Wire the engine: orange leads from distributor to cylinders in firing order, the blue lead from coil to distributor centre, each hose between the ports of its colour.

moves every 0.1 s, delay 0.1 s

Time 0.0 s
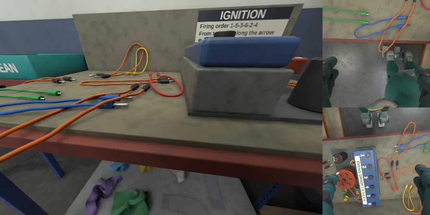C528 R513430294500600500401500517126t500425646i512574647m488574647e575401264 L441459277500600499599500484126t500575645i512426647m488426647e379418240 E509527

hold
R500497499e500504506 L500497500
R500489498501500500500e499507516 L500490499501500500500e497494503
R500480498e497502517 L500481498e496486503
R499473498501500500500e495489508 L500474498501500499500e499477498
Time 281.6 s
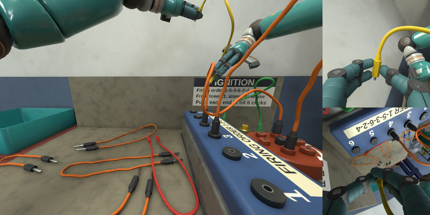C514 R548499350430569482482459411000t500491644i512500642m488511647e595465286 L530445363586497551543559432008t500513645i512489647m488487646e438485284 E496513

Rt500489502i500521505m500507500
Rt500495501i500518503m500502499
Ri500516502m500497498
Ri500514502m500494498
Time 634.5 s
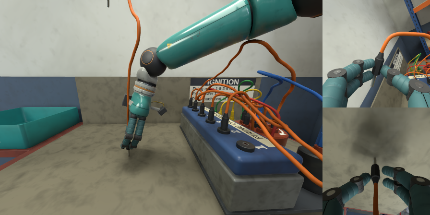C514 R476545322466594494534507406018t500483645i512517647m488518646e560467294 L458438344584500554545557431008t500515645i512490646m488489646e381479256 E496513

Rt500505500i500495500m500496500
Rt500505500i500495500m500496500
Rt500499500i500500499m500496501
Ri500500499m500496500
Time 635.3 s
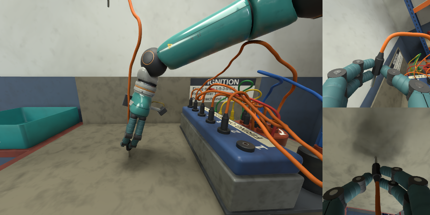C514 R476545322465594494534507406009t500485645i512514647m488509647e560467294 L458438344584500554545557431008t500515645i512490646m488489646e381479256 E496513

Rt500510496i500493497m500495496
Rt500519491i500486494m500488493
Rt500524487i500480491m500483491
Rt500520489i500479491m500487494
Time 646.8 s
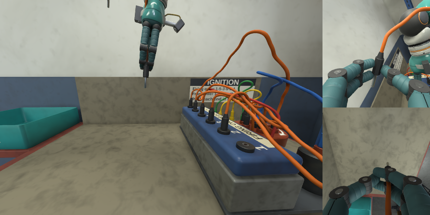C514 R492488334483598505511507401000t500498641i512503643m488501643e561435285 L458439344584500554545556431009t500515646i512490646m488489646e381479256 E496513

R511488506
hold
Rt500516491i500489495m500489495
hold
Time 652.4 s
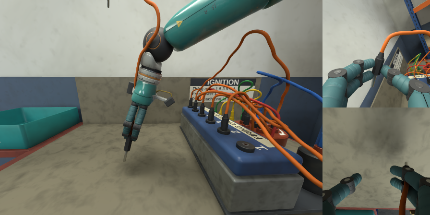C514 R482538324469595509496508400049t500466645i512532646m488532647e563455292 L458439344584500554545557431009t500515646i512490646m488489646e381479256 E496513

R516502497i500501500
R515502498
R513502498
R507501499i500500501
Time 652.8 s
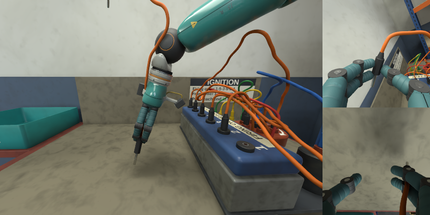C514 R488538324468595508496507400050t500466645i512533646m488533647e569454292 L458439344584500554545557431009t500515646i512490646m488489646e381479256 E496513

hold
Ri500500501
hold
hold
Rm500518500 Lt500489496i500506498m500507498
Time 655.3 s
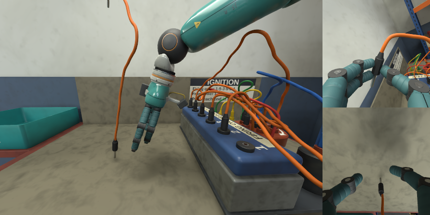C514 R489539323469595508496507400061t500470645i512528647m488568647e571454292 L458439344584500554545557431008t500515645i512490646m488488646e381479256 E496513

Rt500504500i500496500m500489500
Rm500488500
Ri500498500m500488500
Rm500488500
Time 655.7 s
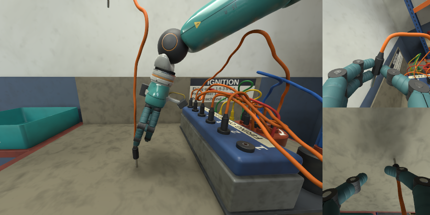C514 R489539323469595508496507400043t500477645i512521646m488554647e571454292 L458439344584500554545557431008t500515645i512490646m488488646e381479256 E496513

Rm500488500
Rm500488500
Rm500488500
Rm500488500
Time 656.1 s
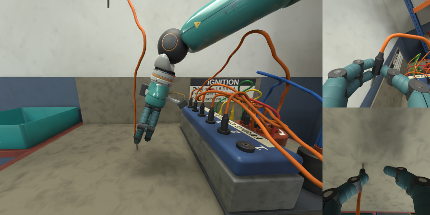C514 R489539323469595508496507400035t500478645i512521646m488540647e571454292 L458439344584500554545557431008t500515645i512490646m488488646e381479256 E496513

Rm500488500
Rm500488500
Rt500504499i500497499m500499499
Rt500512496i500491497m500495498
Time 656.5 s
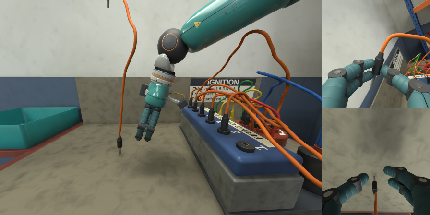C514 R489539323469595508496507400027t500478645i512521646m488525647e571454292 L458439344584500554545557431008t500515645i512490646m488488646e381479256 E496513

Rt500501500i500499500m500498500
Rt500506498i500495499m500491499
Rt500493502i500505502m500497501
hold
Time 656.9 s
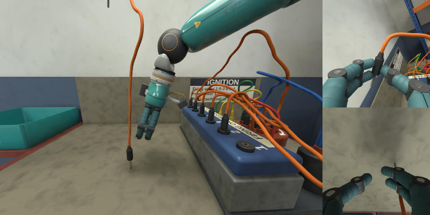C514 R489539323469595508496507400018t500484644i512516645m488522646e571454292 L458439344584500554545557431008t500515645i512490646m488488646e381479256 E496513

Rt500494502
hold
hold
hold
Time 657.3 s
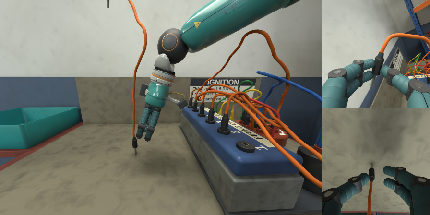C514 R489539323469595508496507400024t500479645i512520647m488520647e571454292 L458439344584500554545557431008t500515645i512490646m488488646e381479256 E496513

hold
hold
hold
hold
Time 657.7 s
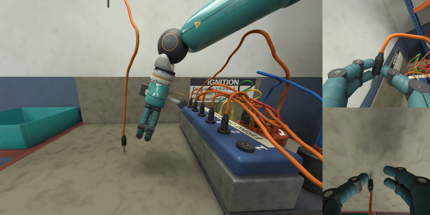C514 R489539323469595508496507400025t500479645i512520647m488520647e571454292 L458439344584500554545557431008t500515645i512490646m488488646e381479256 E496513

hold
hold
hold
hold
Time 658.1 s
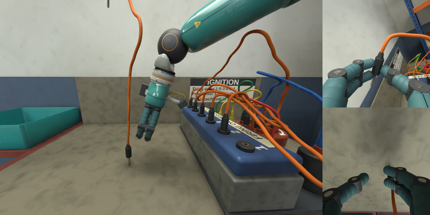C514 R489539323469595508496507400025t500479645i512520647m488520647e571454292 L458439344584500554545557431008t500515645i512490646m488488646e381479256 E496513

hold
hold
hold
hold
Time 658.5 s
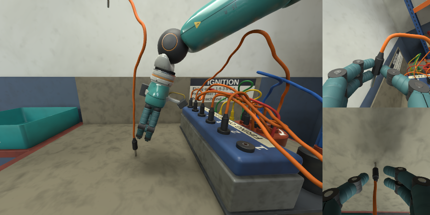C514 R489539323469595508496507400025t500479645i512520647m488520647e571454292 L458439344584500554545557431008t500515645i512490646m488488646e381479256 E496513

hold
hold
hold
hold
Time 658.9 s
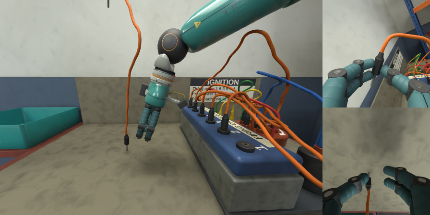C514 R489539323469595508496507400025t500479645i512520647m488520647e571454292 L458439344584500554545557431008t500515645i512490646m488488646e381479256 E496513

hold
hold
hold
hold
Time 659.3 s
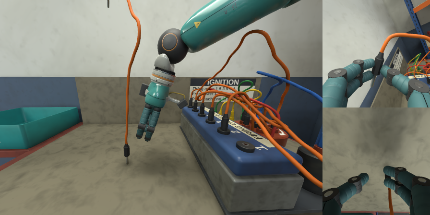C514 R489539323469595508496507400025t500479645i512520647m488520647e571454292 L458439344584500554545557431008t500515645i512490646m488488646e381479256 E496513

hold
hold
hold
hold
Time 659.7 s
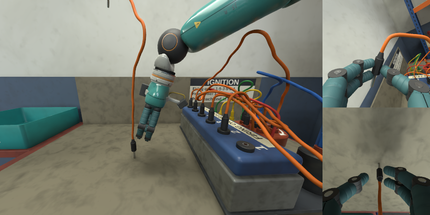C514 R489539323469595508496507400025t500479645i512520647m488520647e571454292 L458439344584500554545557431008t500515645i512490646m488488646e381479256 E496513

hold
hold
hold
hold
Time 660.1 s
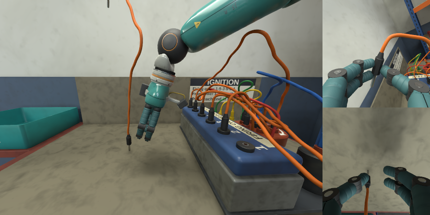C514 R489539323469595508496507400025t500479645i512520647m488520647e571454292 L458439344584500554545557431008t500515645i512490646m488488646e381479256 E496513

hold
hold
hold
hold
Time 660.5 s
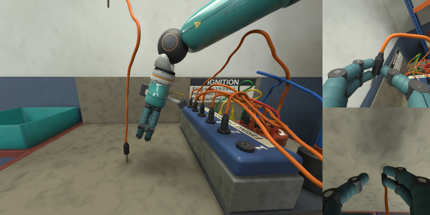C514 R489539323469595508496507400025t500479645i512520647m488520647e571454292 L458439344584500554545557431008t500515645i512490646m488488646e381479256 E496513

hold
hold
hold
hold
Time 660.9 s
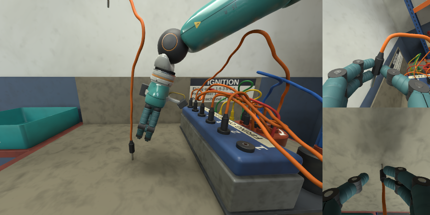C514 R489539323469595508496507400025t500479645i512520647m488520647e571454292 L458439344584500554545557431008t500515645i512490646m488488646e381479256 E496513

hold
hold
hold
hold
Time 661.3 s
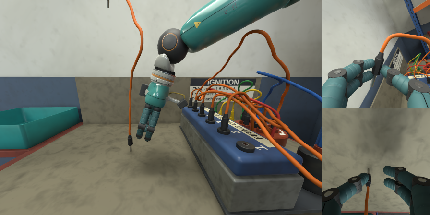C514 R489539323469595508496507400025t500479645i512520647m488520647e571454292 L458439344584500554545557431008t500515645i512490646m488488646e381479256 E496513

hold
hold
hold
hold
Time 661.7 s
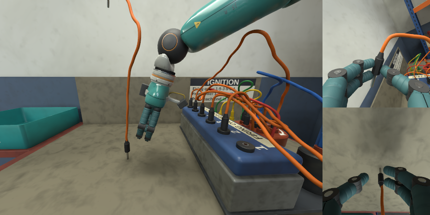C514 R489539323469595508496507400025t500479645i512520647m488520647e571454292 L458439344584500554545557431008t500515645i512490646m488488646e381479256 E496513

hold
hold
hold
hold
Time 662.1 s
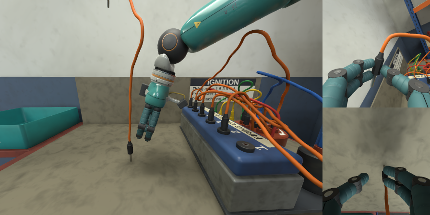C514 R489539323469595508496507400025t500479645i512520647m488520647e571454292 L458439344584500554545557431008t500515645i512490646m488488646e381479256 E496513

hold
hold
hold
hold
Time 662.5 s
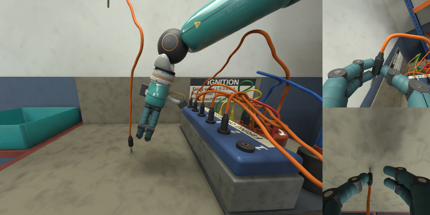C514 R489539323469595508496507400025t500479645i512520647m488520647e571454292 L458439344584500554545557431008t500515645i512490646m488488646e381479256 E496513

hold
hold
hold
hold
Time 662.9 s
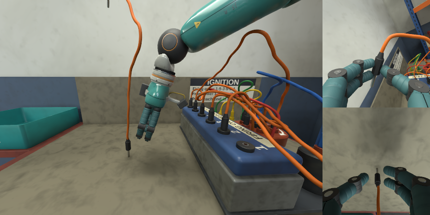C514 R489539323469595508496507400025t500479645i512520647m488520647e571454292 L458439344584500554545557431008t500515645i512490646m488488646e381479256 E496513

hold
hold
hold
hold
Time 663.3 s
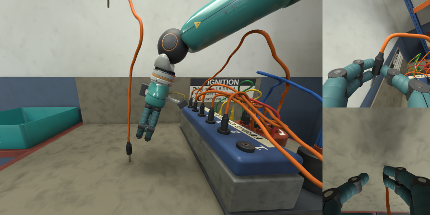C514 R489539323469595508496507400025t500479645i512520647m488520647e571454292 L458439344584500554545557431008t500515645i512490646m488488646e381479256 E496513

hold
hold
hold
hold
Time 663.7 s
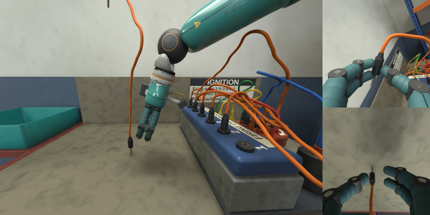C514 R489539323469595508496507400025t500479645i512520647m488520647e571454292 L458439344584500554545557431008t500515645i512490646m488488646e381479256 E496513

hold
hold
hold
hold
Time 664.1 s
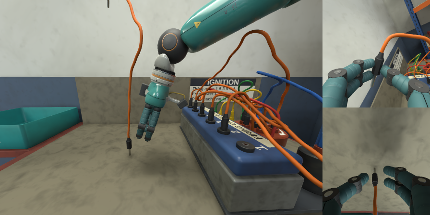C514 R489539323469595508496507400025t500479645i512520647m488520647e571454292 L458439344584500554545557431008t500515645i512490646m488488646e381479256 E496513

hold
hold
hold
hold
